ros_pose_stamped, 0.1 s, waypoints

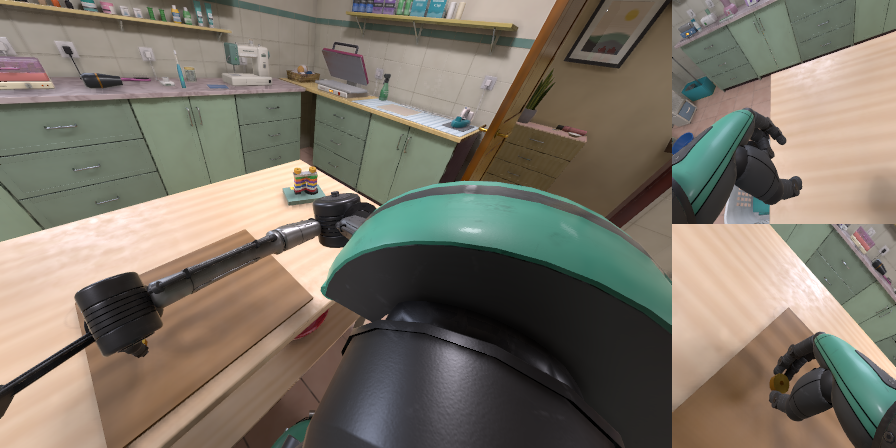R 438 -76 857, 1 0 -100, 100 -4 1, 19, tips 15 28 124, 24 62 125, 6 62 125, -10 42 57, -21 40 52. L 550 304 1000, 0 -26 -97, -100 0 0, 31, tips 15 -15 124, 15 -79 125, 6 -44 74, -10 -40 66, -21 -39 60. Base. Head -61 36. Camera 103 -75 1294, 31 -71 -63, -87 -49 12
right_pose: {position: {x: 0.4381, y: -0.0758, z: 0.8568}, orientation: {x: 0.722, y: 0.692, z: 0.001, w: 0.003}}
right_gripper: {position: 0.0190}
right_thumb: {thumb_x: 0.0153, thumb_y: 0.0278, thumb_z: 0.1243}
right_index: {index_x: 0.0238, index_y: 0.0617, index_z: 0.1253}
right_middle: {middle_x: 0.0058, middle_y: 0.0619, middle_z: 0.1254}
right_ring: {ring_x: -0.0099, ring_y: 0.0415, ring_z: 0.0570}
right_little: {little_x: -0.0212, little_y: 0.0403, little_z: 0.0520}
left_pose: {position: {x: 0.5501, y: 0.3039, z: 0.9999}, orientation: {x: 0.702, y: -0.701, z: 0.092, w: 0.092}}
left_gripper: {position: 0.0309}
left_thumb: {thumb_x: 0.0147, thumb_y: -0.0152, thumb_z: 0.1241}
left_index: {index_x: 0.0153, index_y: -0.0785, index_z: 0.1250}
left_middle: {middle_x: 0.0063, middle_y: -0.0435, middle_z: 0.0743}
left_ring: {ring_x: -0.0096, ring_y: -0.0404, ring_z: 0.0655}
left_little: {little_x: -0.0212, little_y: -0.0393, little_z: 0.0595}
base: {forward: 0.0000, left: 0.0000, turn_left: 0.000}
head: {pan: -1.063, tilt: 0.623}

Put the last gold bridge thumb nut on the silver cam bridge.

right_pose: {position: {x: 0.4332, y: -0.1108, z: 0.8639}, orientation: {x: 0.694, y: 0.720, z: -0.001, w: 0.000}}
right_gripper: {position: 0.0049}
right_thumb: {thumb_x: 0.0163, thumb_y: 0.0428, thumb_z: 0.1203}
right_index: {index_x: 0.0228, index_y: 0.0542, index_z: 0.1234}
right_middle: {middle_x: 0.0057, middle_y: 0.0546, middle_z: 0.1225}
right_ring: {ring_x: -0.0100, ring_y: 0.0417, ring_z: 0.0568}
right_little: {little_x: -0.0209, little_y: 0.0407, little_z: 0.0513}
left_pose: {position: {x: 0.5498, y: 0.3022, z: 1.0007}, orientation: {x: 0.702, y: -0.701, z: 0.092, w: 0.091}}
left_gripper: {position: 0.0322}
left_index: {index_x: 0.0153, index_y: -0.0789, index_z: 0.1260}
left_middle: {middle_x: 0.0063, middle_y: -0.0435, middle_z: 0.0744}
left_ring: {ring_x: -0.0096, ring_y: -0.0405, ring_z: 0.0656}
left_little: {little_x: -0.0212, little_y: -0.0395, little_z: 0.0593}
base: {forward: -0.0003, left: -0.0001, turn_left: 0.000}
head: {pan: -1.060, tilt: 0.623}
